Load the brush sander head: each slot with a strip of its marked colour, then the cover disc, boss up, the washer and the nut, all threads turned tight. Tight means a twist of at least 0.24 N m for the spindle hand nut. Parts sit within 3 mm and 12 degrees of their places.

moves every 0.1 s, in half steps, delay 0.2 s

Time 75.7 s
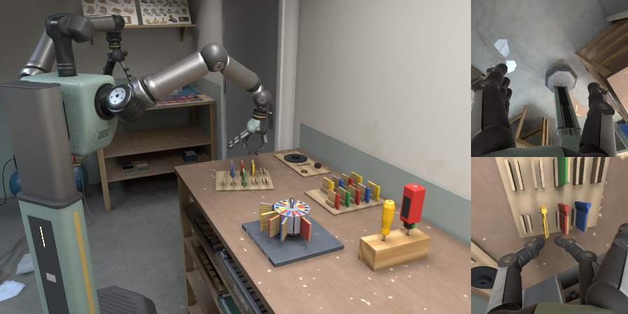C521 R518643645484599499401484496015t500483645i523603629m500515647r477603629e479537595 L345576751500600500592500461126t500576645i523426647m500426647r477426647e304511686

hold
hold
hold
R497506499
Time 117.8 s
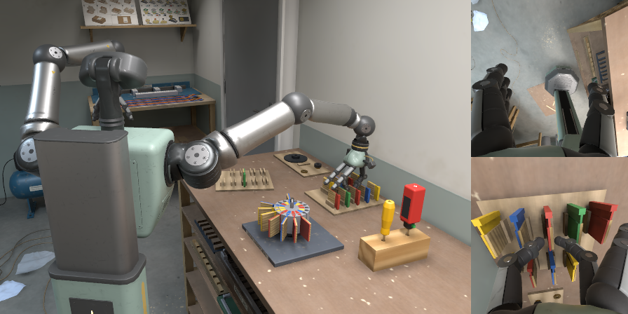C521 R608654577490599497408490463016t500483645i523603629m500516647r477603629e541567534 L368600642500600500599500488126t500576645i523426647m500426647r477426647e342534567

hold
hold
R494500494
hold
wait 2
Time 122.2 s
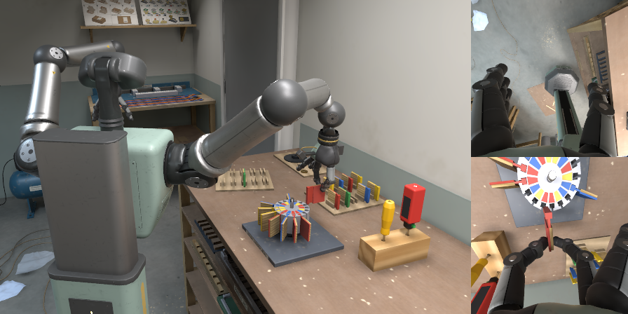C521 R566626521497599510463490592003t500491645i523604628m500511646r477604628e521545449 L368600642500600500599500488126t500576645i523426647m500426647r477426647e343535567

hold
hold
R495500497
R495500497
hold
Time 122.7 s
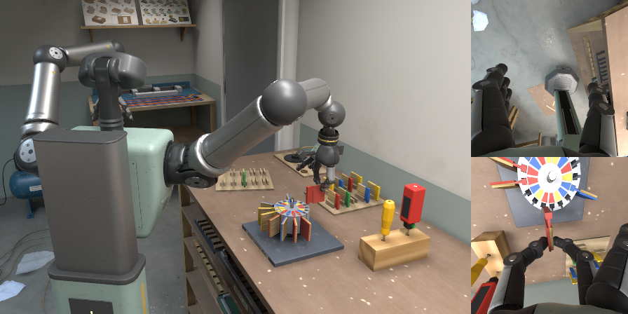C521 R566626521497599510463490592003t500491645i523604628m500511646r477604628e521545449 L368600642500600500599500488126t500576645i523426647m500426647r477426647e343535567

hold
R495502504
R493502511503498501500
R492502513504498501500
R494502513504498501500
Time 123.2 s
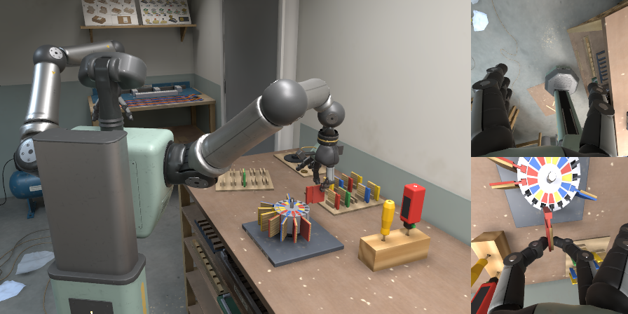C521 R565627522497599510463490592003t500491645i523604628m500511646r477604628e522545449 L368600642500600500599500488126t500576645i523426647m500426647r477426647e343535567

hold
R496502501
hold
hold
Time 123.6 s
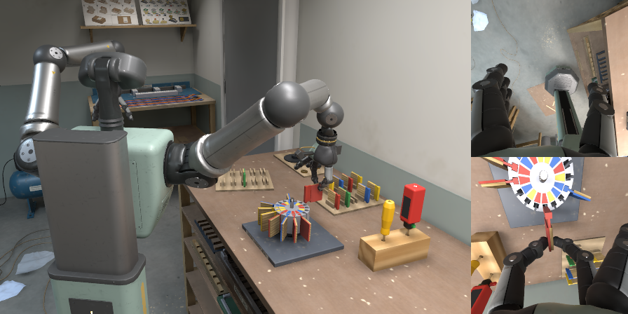C521 R565627524496599512462487591003t500491645i523604628m500511646r477604628e523546449 L368600642500600500599500488126t500576645i523426647m500426647r477426647e343535567

hold
R494500496
R492502496
R494506496
R497508497
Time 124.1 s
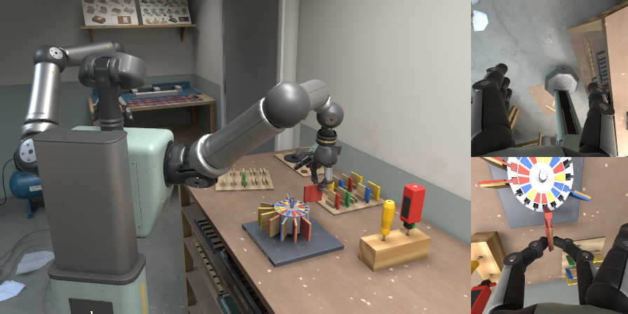C521 R564627524496599512462487592003t500491645i523604628m500511646r477604628e523546448 L368600642500600500599500488126t500576645i523426647m500426647r477426647e343535567

R497510499
R497510499
R497510497
R495510497
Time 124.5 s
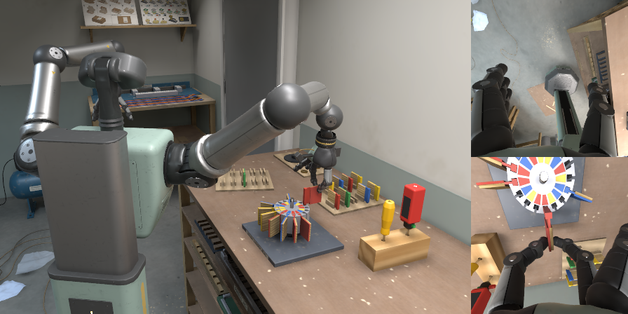C521 R564629524496599512462487592003t500491645i523604628m500511646r477604628e523547448 L368600642500600500599500488126t500576645i523426647m500426647r477426647e343535567

hold
R497502499
hold
hold
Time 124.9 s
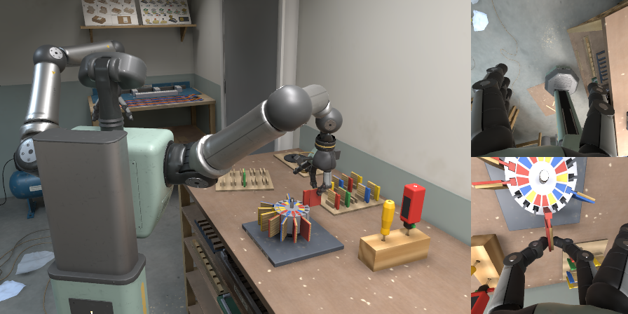C521 R564631524496599512462487592003t500491645i523604628m500511646r477604628e524548448 L368600642500600500599500488126t500576645i523426647m500426647r477426647e343535567

R497506497
R497516497
R497530497
R497540499
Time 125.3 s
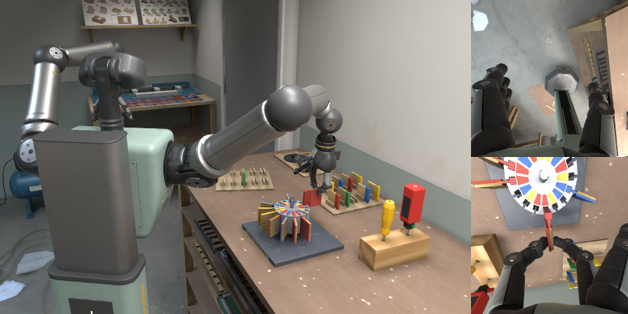C521 R564633524496599512462487591003t500491645i523604628m500511646r477604628e524548448 L368600642500600500599500488126t500576645i523426647m500426647r477426647e343535567

R497544499
R497538499
R497528497
R497518499
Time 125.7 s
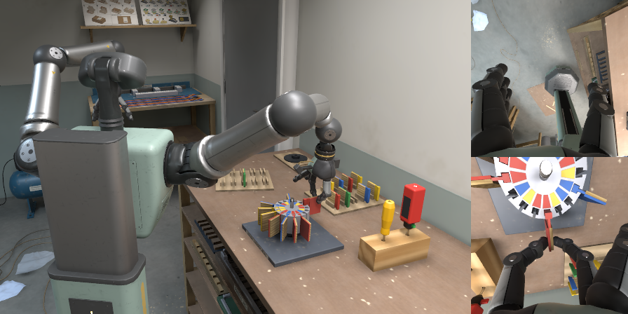C521 R564641524496599512462487592003t500491645i523604628m500511646r477604628e527552448 L368600642500600500599500488126t500576645i523426647m500426647r477426647e343535567

R497510497
hold
hold
R497500499501500502500t500499500m500496499
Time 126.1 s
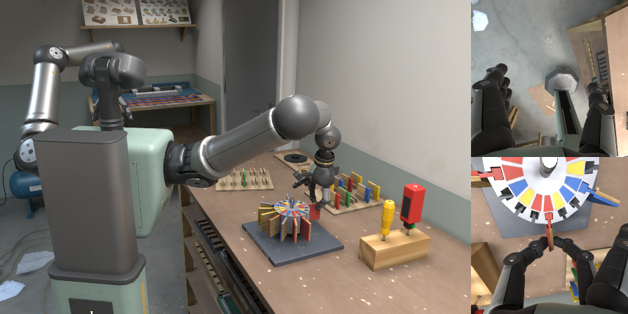C521 R564644524496599512462487592003t500491645i523604628m500511646r477604628e528553448 L368600642500600500599500488126t500576645i523426647m500426647r477426647e343535567

Rt500499500m500499500
R497498497m500501500
R497494497
R497486499t500500499m500501500
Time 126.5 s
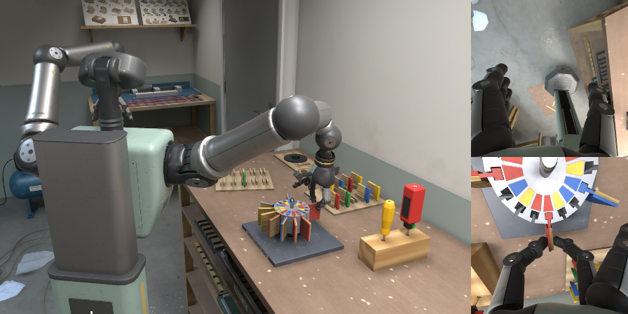C521 R564644524495599512462487592005t500489645i523604628m500512647r477604628e528553448 L368600642500600500599500488126t500576645i523426647m500426647r477426647e343535567

R497476499499498498500t500499500
R501462496499490498500t500495500m500504500
R506454494500476500500t500493500i500499501m500505500r500499501
R524456490500454500500t500495500m500503500
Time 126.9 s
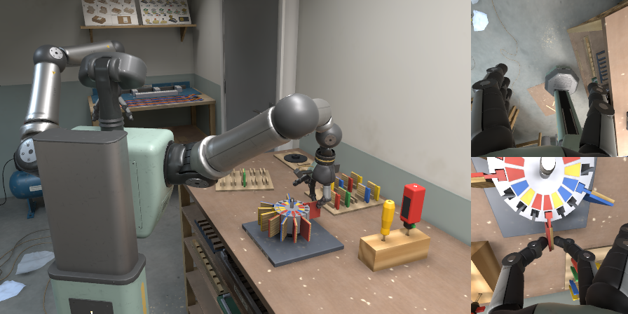C521 R564640524495599512460487591008t500488645i523604628m500513647r477604628e527551448 L368600642500600500599500488126t500576645i523426647m500426647r477426647e343535567

R543462484500434500500
R554476480500422500500m500499500
R558488478500416500500
R559494476499412498500e536484589
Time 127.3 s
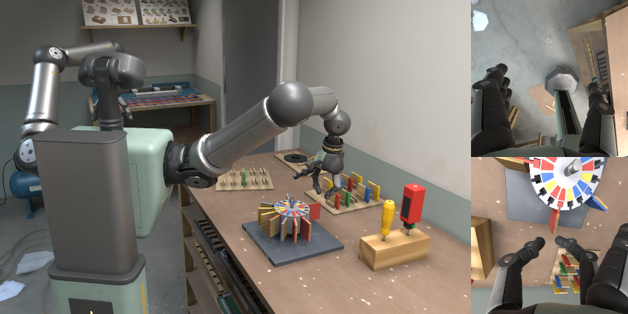C521 R573631521490599508424487564016t500483645i523603629m500517647r477603629e525543456 L368600642500600500599500488126t500576645i523426647m500426647r477426647e343535567

R561496475499412498500
R556500477500424500500
R550498479501438497500
R535498484501460497500
